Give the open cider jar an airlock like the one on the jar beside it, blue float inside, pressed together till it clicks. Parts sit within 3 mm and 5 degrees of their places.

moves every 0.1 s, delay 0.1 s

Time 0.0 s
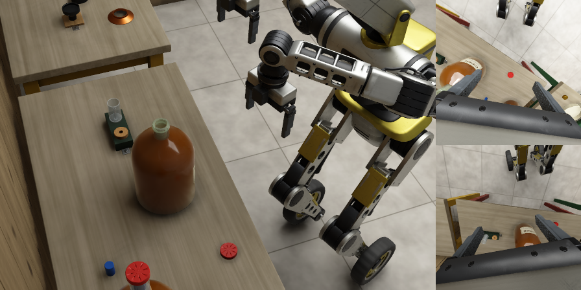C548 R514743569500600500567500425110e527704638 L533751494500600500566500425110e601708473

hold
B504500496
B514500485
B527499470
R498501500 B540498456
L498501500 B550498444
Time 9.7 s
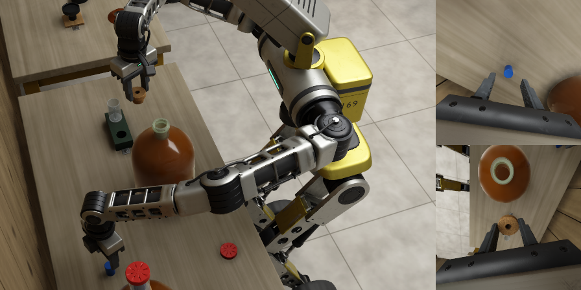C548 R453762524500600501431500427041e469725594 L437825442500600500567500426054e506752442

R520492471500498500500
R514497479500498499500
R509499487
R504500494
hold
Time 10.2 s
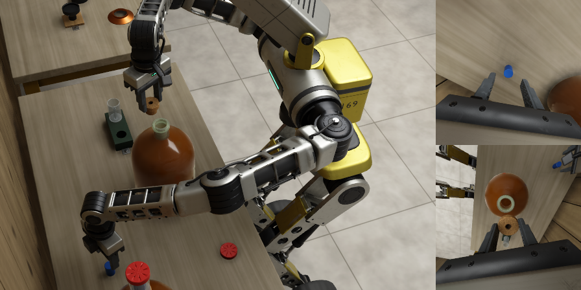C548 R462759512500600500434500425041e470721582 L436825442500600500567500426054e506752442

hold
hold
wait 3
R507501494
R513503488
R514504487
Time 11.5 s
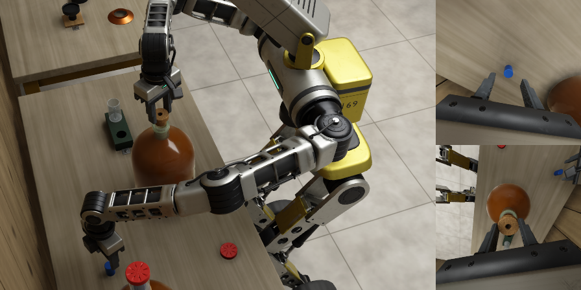C548 R468763507500600500435500424041e471722578 L436825442500600500567500426054e506752442

R500504500500486500500
R500504500500485500500
R500505500500488500500
R500506500500491500500
R500509500500495500500
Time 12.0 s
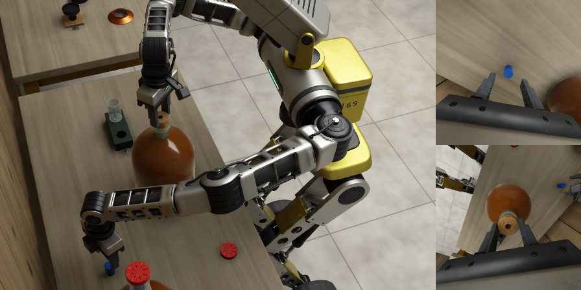C548 R468766507500600500455500411041e470725578 L436825442500600500567500426054e506752442

R500510500
R500506500
R500502500
hold
hold
R500502500500500500516
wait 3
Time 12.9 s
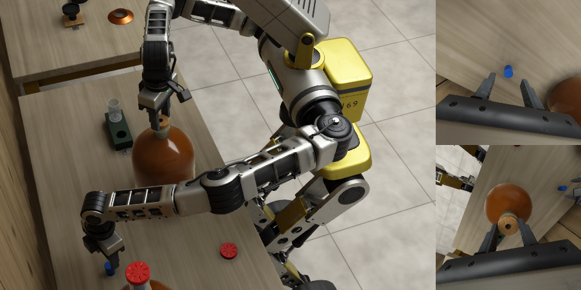C548 R468768507500600500458500409041e469727578 L437825442500600500567500426054e506752442

hold
hold
R500496500
R500491500
R500489500
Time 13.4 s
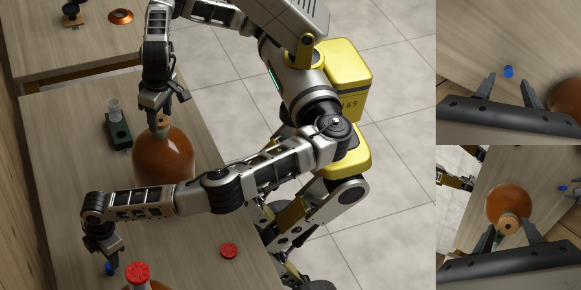C548 R468768507500600500457500410057e469727578 L436825442500600500567500426054e506752442

R500493500
R500497500
hold
hold
R500500500500500500463
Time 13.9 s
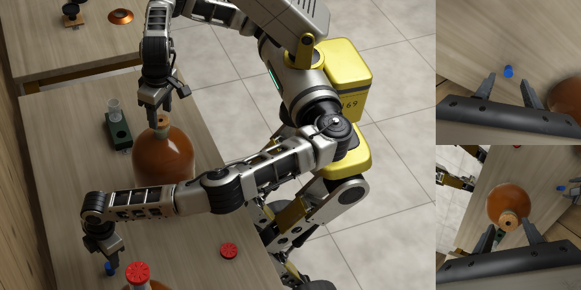C548 R468765507500600500457500409057e469725578 L436825442500600500567500426054e506752442

hold
hold
hold
R500501500
R500507500
R500513500
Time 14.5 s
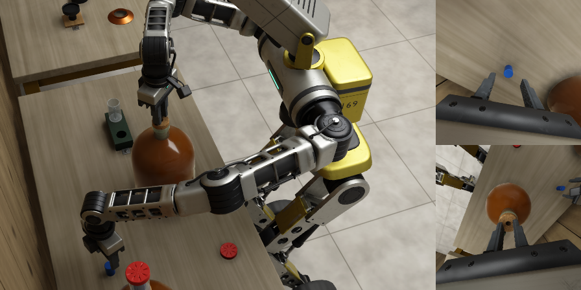C548 R468765507500600500457500409020e469725578 L436825442500600500567500426054e506752442

R499515500
R499521500
R499522500
R499521500
R499514500
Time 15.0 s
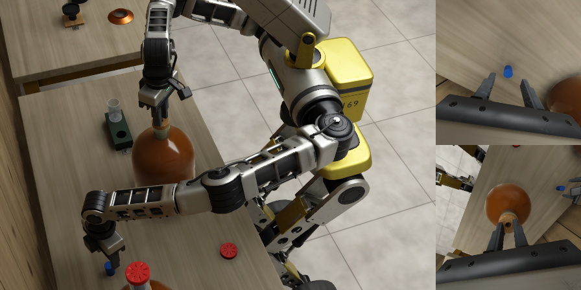C548 R468767507499600499457499410020e469726578 L437825442499600500567501426054e506752442

R499507500
R499501500
R499496500
R500495500
hold
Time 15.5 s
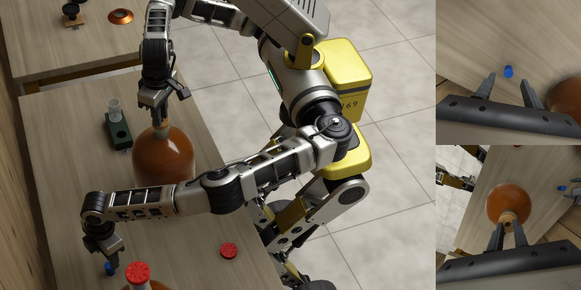C548 R468766507500600500457500410020e469726578 L436825442500600500567500426054e506752442

hold
hold
R497491502e502493502
R493484506500500500540e503490504
R483488517500501500540
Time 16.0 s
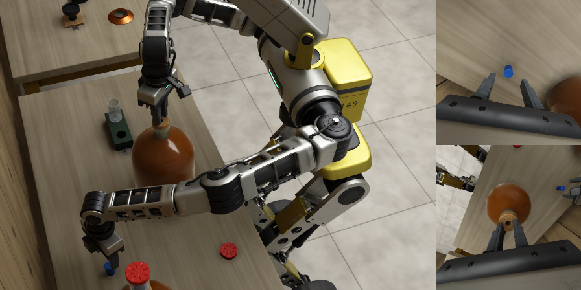C548 R467764507500600500457500409020e470724578 L436825442500600500567500426054e506751442

R472497527500502500540
R467504535500503500511
R467508537500503500500
R468512538500503500500
R470516538500503500500
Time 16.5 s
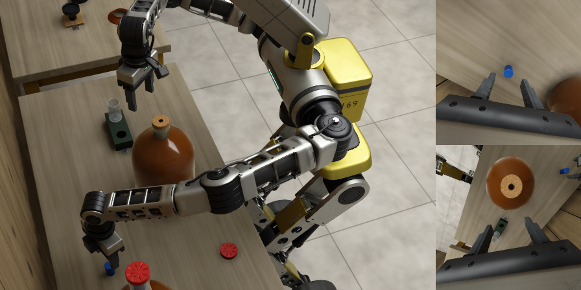C548 R453763522500600500454500411068e468726590 L436825442500600500567500426054e506752442

R472521538500503500500
R475524537500503500500
R478528537501503501500
R481530537501503501500
R483532536500503500500e505514526
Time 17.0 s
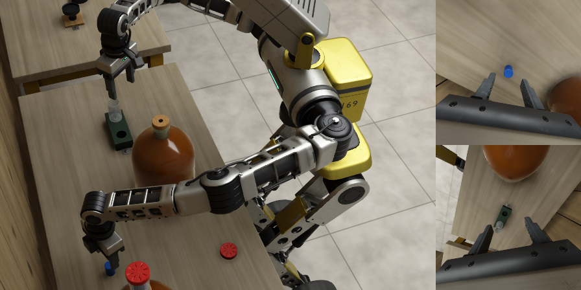C548 R438775543500600500449500414068e468734607 L436825442500600500567501426054e506751442

R484534535500503500500e507514526
R484534535500503500500
R485534535500503500500
R485534533500503500500
R487533530500503500500
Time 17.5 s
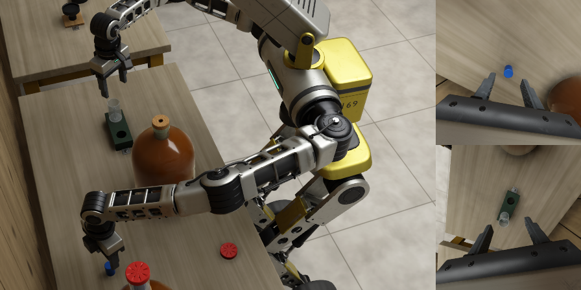C548 R429793562500600500444500417068e471743620 L436825442500600500567500426054e506752442

R491531522
R494528513
R497520505
R499513501
R500507500
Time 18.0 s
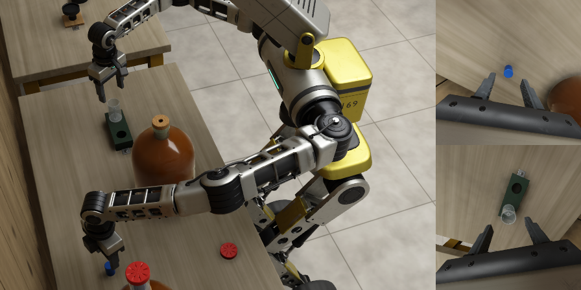C548 R424809573500600500442500419068e473750625 L436825442500600500567500426054e506752442

hold
hold
hold
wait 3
R500507500
R500516500
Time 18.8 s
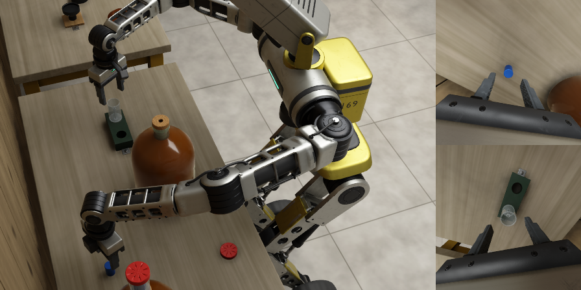C548 R424811573500600500442500419068e473750625 L436825442500600500567500426054e506752442

R500523500
R501526499
R501524499
R500520500
R500515500
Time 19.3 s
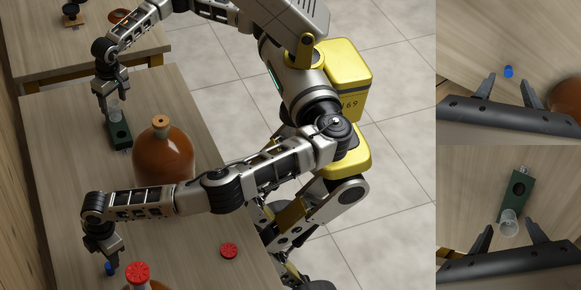C548 R424822572500600500442500419068e473755624 L436825442500600500567500426054e506752442

R500510500
R500505500
hold
hold
R500500500500500500492
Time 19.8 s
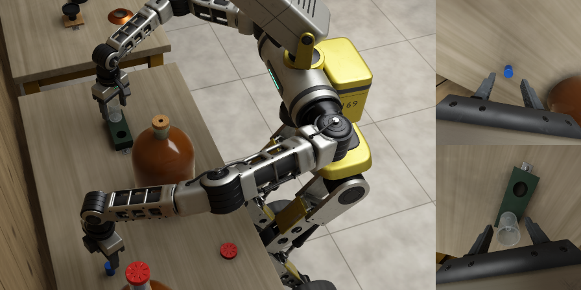C548 R424827572500600500442500419068e473757624 L436825442500600500567500426054e506752442

hold
hold
R500500500500500500492
hold
R500500500500500500492
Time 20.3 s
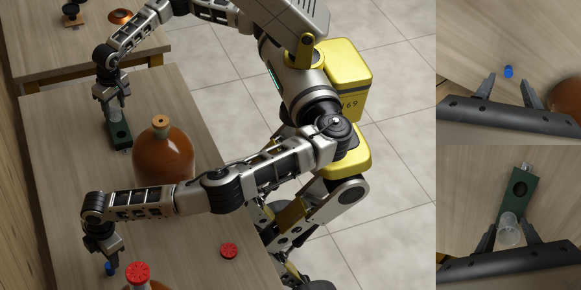C548 R424827572500600500442500419052e473757624 L436825442500600500567500426054e506752442

hold
R500500500500500500492
hold
R500500500500500500492
hold
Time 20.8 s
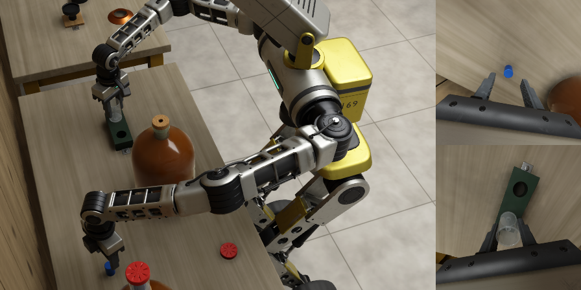C548 R424827572500600500442500419039e473757624 L436825442500600500567500426054e506752442

R500500500500500500492
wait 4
R500489500
R500476500e500487502
R501463499
R502456497
R509456485
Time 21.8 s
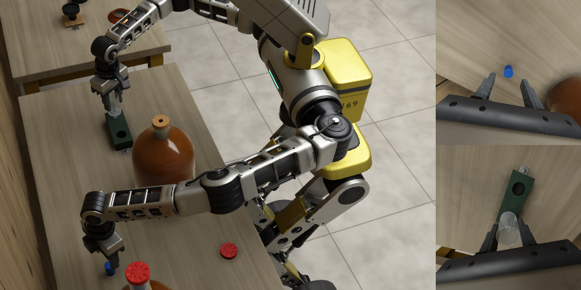C548 R424817572500600500442500419038e473753625 L436825442500600500567500426054e506752442

R516460473
R520463466
R521464464
R522465464
R521465464
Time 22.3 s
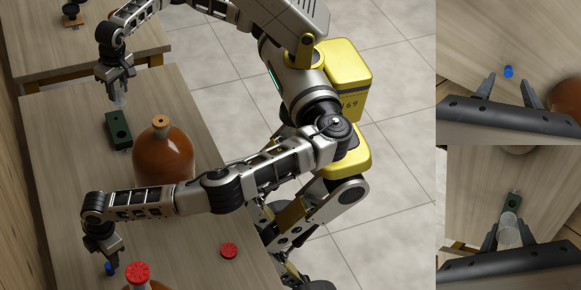C548 R433795558500600500442500419038e471744620 L436825442500600500567500426054e506752442

R521465464e494479475
R521465464
R521466465
R521466465
R521465465
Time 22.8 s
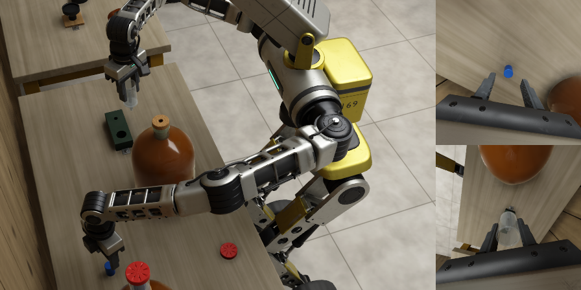C548 R445776539500600500442500419038e468734606 L437825442500600500567500426054e506752442

R521465464
R521466465e506474467
R520467467e511469469
R517471471e511475472
R514477476e511481476
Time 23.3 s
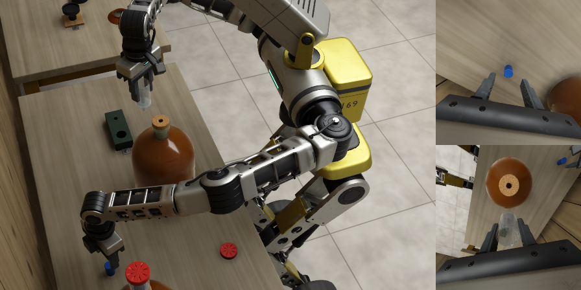C548 R457757520500600500442500419038e471720588 L436825442500600500567500426054e506752442

R510484483e510484484
R506490490e508488490
R503495495
hold
hold
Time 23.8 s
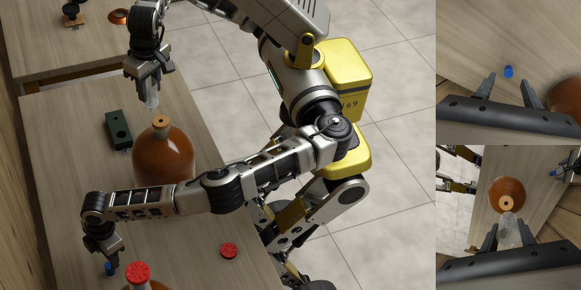C548 R462749511500600500442500419038e475713580 L437825442500600500567500426054e506752442

hold
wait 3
R507501495
R513502490
R514504490
R510506493
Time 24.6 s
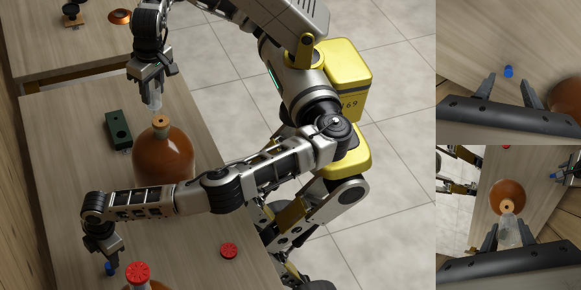C548 R465749509500600500442500419038e476712578 L436825442500600500567500426054e506752442

R506508496
R502510498
R500513500
R499516500
R500518500
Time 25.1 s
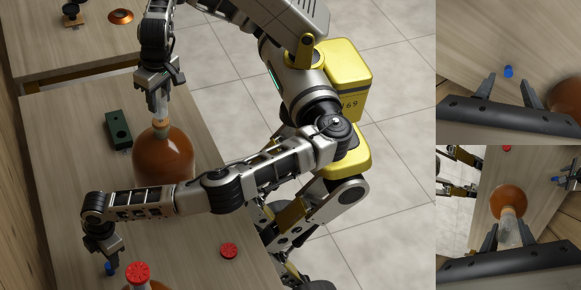C548 R468754507500600500442500419038e475714578 L437825442500600500567500426054e506752442

R500518500
R500518500
R500520500
R500521500
hold
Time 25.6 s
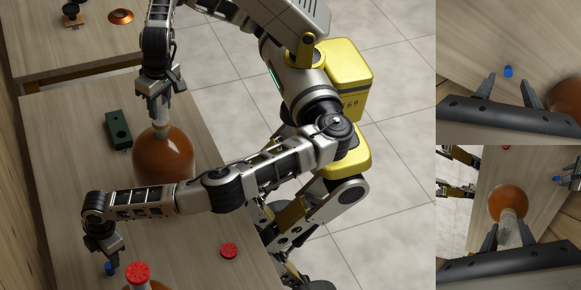C548 R468759507500600499442499419038e473716579 L437825442499600500567501426054e506751442

hold
R500510500
R500500500
R500498500
hold
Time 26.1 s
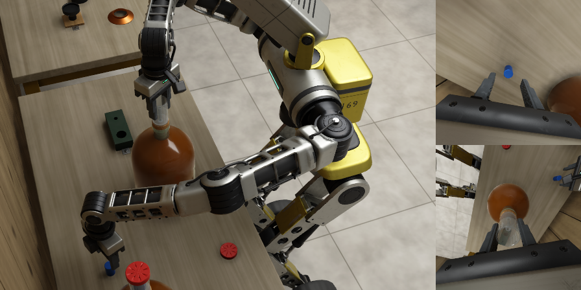C548 R468759507500600500442500419038e473717578 L436825442500600500567500426054e506752442

hold
hold
hold
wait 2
R500497500500500500517
hold
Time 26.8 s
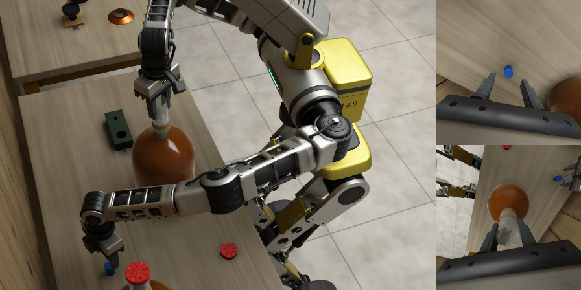C548 R468759507500600500442500419038e473716578 L436825442500600500567500426054e506752442

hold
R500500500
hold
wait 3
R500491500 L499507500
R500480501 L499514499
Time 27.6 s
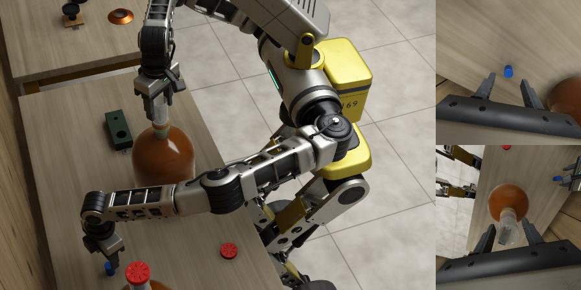C548 R468758507500600500442500419055e474716578 L436825442500600500567500426054e506752442

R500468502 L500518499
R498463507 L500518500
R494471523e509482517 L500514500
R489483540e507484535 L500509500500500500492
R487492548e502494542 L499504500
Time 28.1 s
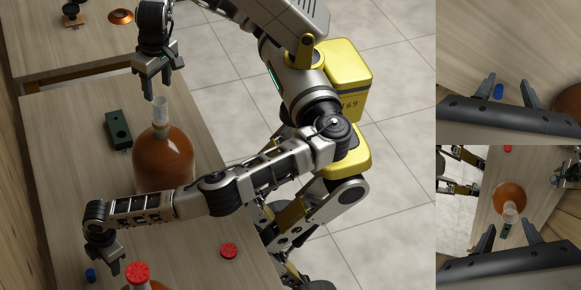C548 R466743512500600500442500419055e477709580 L436834442500600500567500426054e505757444

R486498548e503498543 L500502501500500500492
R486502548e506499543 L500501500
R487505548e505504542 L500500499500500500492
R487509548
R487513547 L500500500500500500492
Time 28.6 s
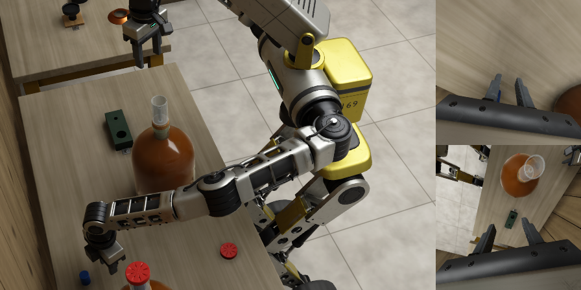C548 R459742538500600499442500419055e479708604 L436835442500600500567500426030e505758445

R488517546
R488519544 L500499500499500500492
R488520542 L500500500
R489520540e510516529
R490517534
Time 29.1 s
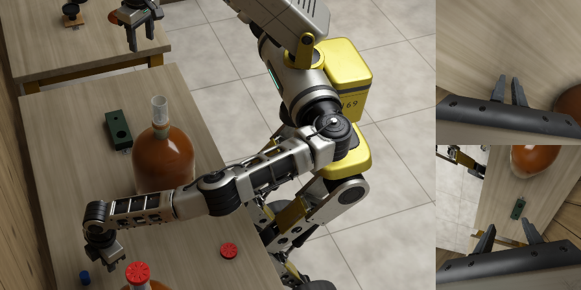C548 R451751563500600499442500419055e482719625 L436835442500600500567500426014e505758445

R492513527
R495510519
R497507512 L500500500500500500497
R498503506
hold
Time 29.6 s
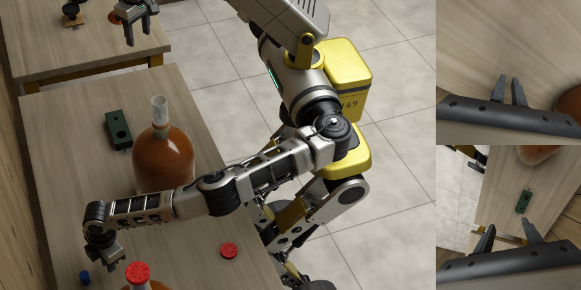C548 R448758576500600500442500419055e485724634 L436835442500600500567500426011e505758445

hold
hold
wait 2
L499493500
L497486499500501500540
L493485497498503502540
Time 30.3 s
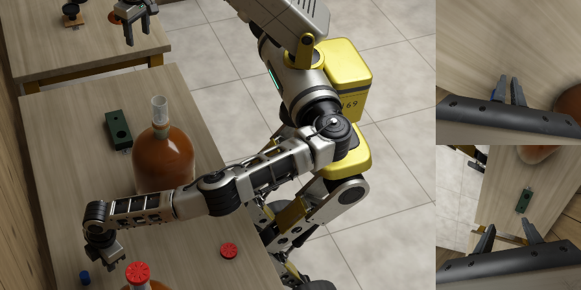C548 R447759577500600500442500419055e486725634 L436834442500600499567500426011e505757445

L489488495496505505537
L485491493494507508500
L484494492493509509500
L483495493494510510500
L483495493494509510500
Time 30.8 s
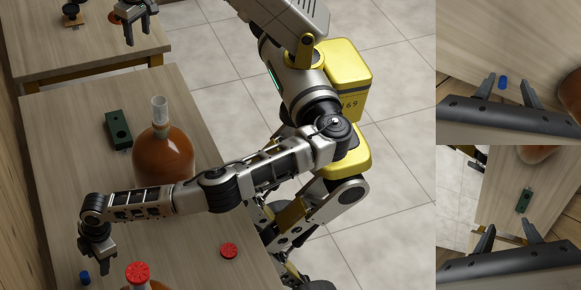C548 R447758577500600500442500419055e486725634 L430828439489599492558500419054e505753444

L486495494495508508500
L489496495496506507500
L494498497
hold
hold
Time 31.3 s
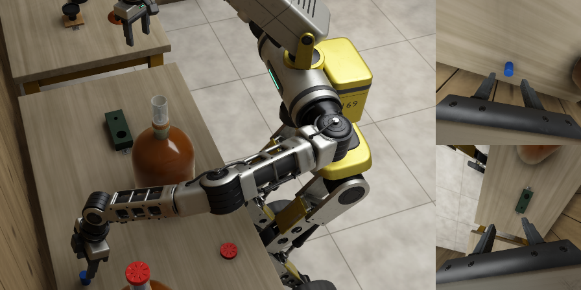C548 R447758577500600500442500419055e486725634 L423825436474596486548500412054e506752442

L500500500500501500500
hold
L500500500
hold
hold
L498507499
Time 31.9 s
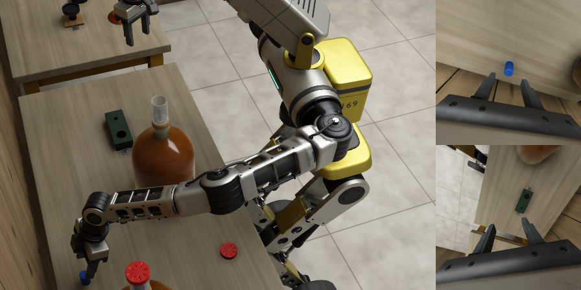C548 R447759577500600500442500419055e486725634 L423825436474596486547500412054e506752442

L496514498
L496517498
L496516498
L496513498
L497509498
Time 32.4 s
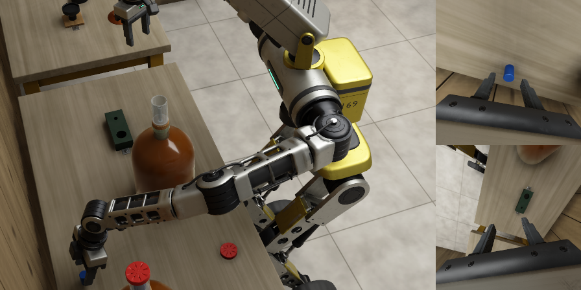C548 R447758577500600500442500419055e486725634 L421833435474596486547500412054e504758446

L499504499
hold
L500500500
L500500500500500500492
hold
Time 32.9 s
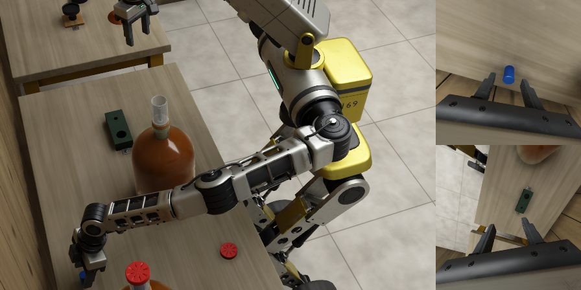C548 R447759577500600500442500419055e486725634 L421834434474596486547500412051e504760448

L500500500500500500492
hold
L500500500500500500492
hold
L500500500500500500492
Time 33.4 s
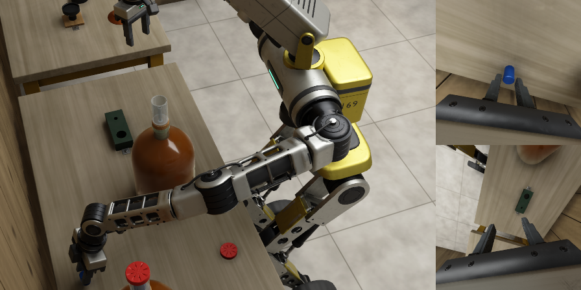C548 R447759577500600500442500419055e486725634 L421834434474596486547500412030e504760448

hold
L500500500500500500492
hold
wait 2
L500490500
L501479502
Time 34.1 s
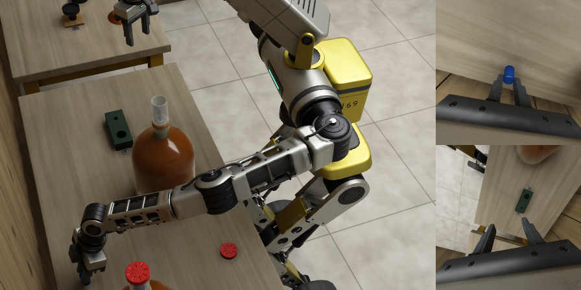C548 R447759577500600500442500419055e486725634 L421834434474596486547500412023e504760448

L505468508
L509462516e510464484
L513457520e510460486
L514456522
L514456523
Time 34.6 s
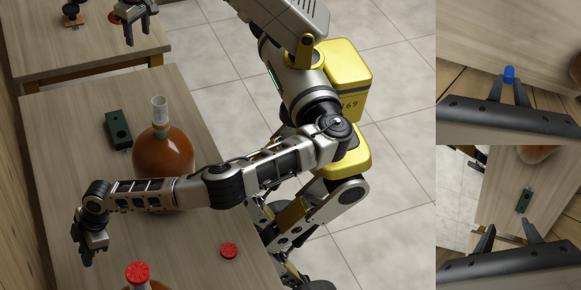C548 R447759577500600500442500419055e486725634 L424817441474595486547500412023e508745441

L514456523
L514455523
L514456524
L514457525
L515458526
